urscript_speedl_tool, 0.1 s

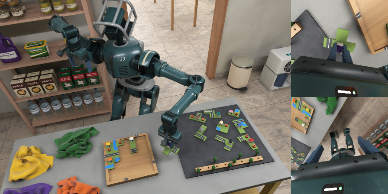R -405 685 987, 0 100 0, -87 0 49, 110. L 54 988 664, 0 100 0, -81 1 58, 17. Base. Camera 1090, -5 69 72, 100 8 0

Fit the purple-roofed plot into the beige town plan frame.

speedl(in_tool([0.000, 0.000, 0.000, 0.00, 0.00, 0.00]), a=5) # right
rq_move(0) # right
speedl(in_tool([0.093, 0.071, 0.000, -0.01, 0.04, 0.70]), a=5) # left
rq_move(255) # left
set_base([0.000, 0.000, 0.00])
